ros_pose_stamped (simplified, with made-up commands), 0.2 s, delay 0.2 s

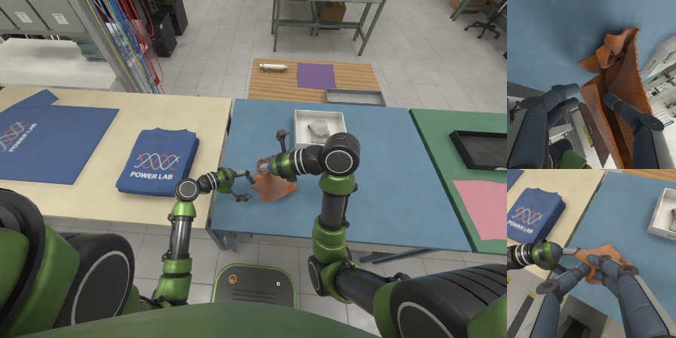R 436 -12 1092, 50 35 -79, 49 -87 -7, 0, tips 0 -8 145, 12 1 146, -12 3 146. L 432 53 912, 11 -74 -66, 82 -31 48, 35, tips 0 27 146, 12 -26 146, -12 -26 146. Base. Camera 100 7 1601, 52 5 -85, 9 -100 0
right_pose: {position: {x: 0.4359, y: -0.0116, z: 1.0921}, orientation: {x: -0.918, y: -0.231, z: -0.302, w: 0.113}}
right_gripper: {position: 0.0000}
right_thumb: {thumb_x: 0.0000, thumb_y: -0.0075, thumb_z: 0.1454}
right_index: {index_x: 0.0115, index_y: 0.0007, index_z: 0.1459}
right_middle: {middle_x: -0.0115, middle_y: 0.0032, middle_z: 0.1462}
left_pose: {position: {x: 0.4319, y: 0.0528, z: 0.9123}, orientation: {x: 0.795, y: 0.446, z: -0.146, w: 0.383}}
left_gripper: {position: 0.0353}
left_thumb: {thumb_x: 0.0000, thumb_y: 0.0268, thumb_z: 0.1456}
left_index: {index_x: 0.0115, index_y: -0.0256, index_z: 0.1464}
left_middle: {middle_x: -0.0115, middle_y: -0.0257, middle_z: 0.1463}
base: {forward: 0.0000, left: 0.0000, turn_left: 0.000}

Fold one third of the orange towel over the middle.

right_pose: {position: {x: 0.4358, y: -0.0115, z: 1.0923}, orientation: {x: -0.918, y: -0.231, z: -0.302, w: 0.113}}
right_thumb: {thumb_x: 0.0000, thumb_y: 0.0237, thumb_z: 0.1250}
right_index: {index_x: 0.0115, index_y: -0.0225, index_z: 0.1320}
right_middle: {middle_x: -0.0115, middle_y: -0.0201, middle_z: 0.1327}
left_pose: {position: {x: 0.4218, y: 0.0289, z: 0.9093}, orientation: {x: 0.788, y: 0.455, z: -0.131, w: 0.394}}
left_gripper: {position: 0.0352}
left_thumb: {thumb_x: 0.0000, thumb_y: 0.0267, thumb_z: 0.1448}
left_index: {index_x: 0.0115, index_y: -0.0248, index_z: 0.1463}
left_middle: {middle_x: -0.0115, middle_y: -0.0249, middle_z: 0.1462}
